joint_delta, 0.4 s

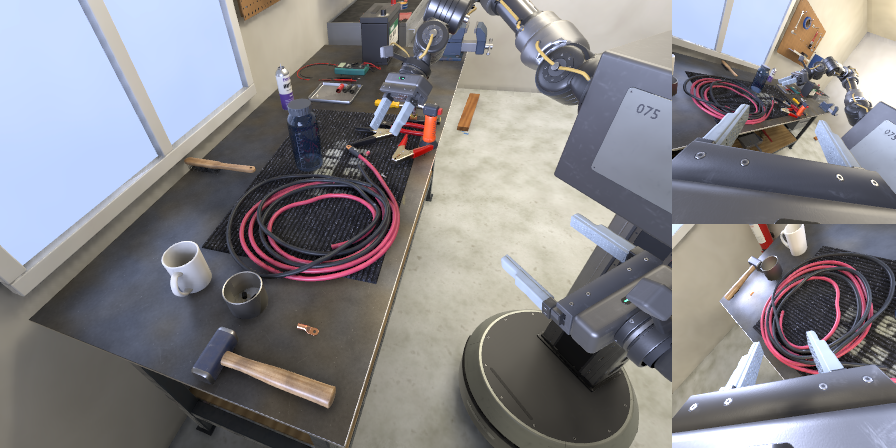R joints 31 113 -22 141 -35 -2 -46, 425 -414 228, 71 27 -65, 18 -96 -20, 62. L joints 53 31 -21 118 -61 21 -85, 463 56 291, -6 -100 -5, -96 4 28, 93. Torso joints 722. Camera 802 239 646, -24 -68 -69, -91 41 -9

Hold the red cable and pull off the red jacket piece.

R559384264392643470402469 L433441468593532304621485
